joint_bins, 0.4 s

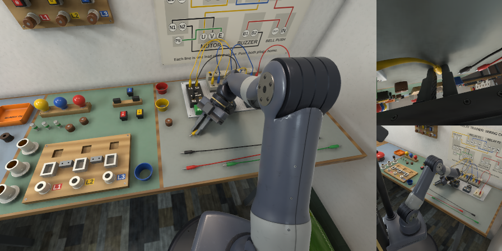R joints -22 46 75 38 94 43, 389 282 15, -65 40 -64, -52 -86 0, 12. Torso joints 327. Base. Head 20 52. Camera 11 179 545, 58 21 -79, 34 -94 0

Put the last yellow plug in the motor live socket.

128 126 127 128 130 130 0 128 128 128 128 128 128
